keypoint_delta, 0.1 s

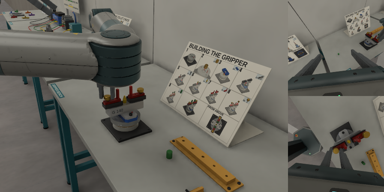R -131 399 836, 0 100 0, 99 0 -13, 29. L -418 159 1228, 74 66 14, 15 4 -99, 128. Base. Camera 1353, 0 43 90, 100 0 0

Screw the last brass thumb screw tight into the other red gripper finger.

R500501499506499469492500532 L500500500500500499500500499 B500500500
